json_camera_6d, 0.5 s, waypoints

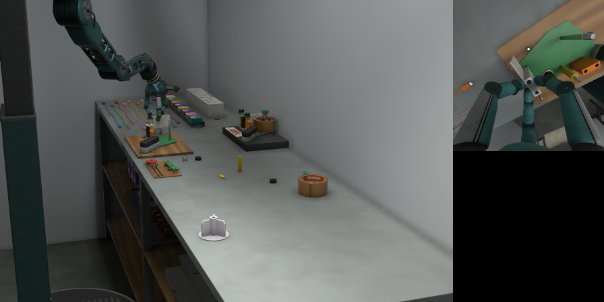R -294 -144 2844, 2 98 18, -68 14 -72, 12, tips 0 -11 151, 17 10 154, -10 6 151. Base. Camera 1526, 0 -96 -27
{"arm": {"position": [-0.294, -0.144, 2.844], "rotation": [0.733, 0.112, -0.671, -0.680, 0.143, -0.720], "gripper": 0.012, "thumb": [0.000, -0.011, 0.151], "index": [0.017, 0.010, 0.154], "middle": [-0.010, 0.006, 0.151]}, "base": [0.000, 0.000, 0.000]}

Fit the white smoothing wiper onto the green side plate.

{"arm": {"position": [-0.292, -0.139, 2.845], "rotation": [0.733, 0.105, -0.672, -0.680, 0.134, -0.720], "gripper": 0.000, "thumb": [0.000, -0.004, 0.147], "index": [0.000, 0.000, 0.144], "middle": [0.001, -0.001, 0.145]}, "base": [0.000, 0.000, 0.000]}
